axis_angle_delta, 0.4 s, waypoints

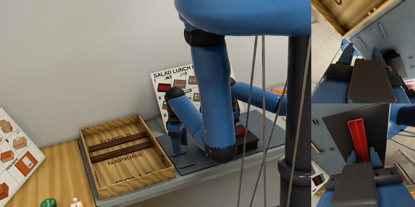R 367 10 926, 0 0 -100, -100 -1 0, 40. L 340 239 951, 0 0 -100, 71 -70 0, 60. Base. Camera -873 639 1762, 87 -23 -43, -31 -94 -12

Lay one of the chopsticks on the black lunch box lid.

right position: 3.7 -1.2 1.3; gripper: 1.6
left position: 0.0 0.0 0.0; rotation: 1.00 -0.05 0.03 0.1
base: 0.0 0.0 0.0
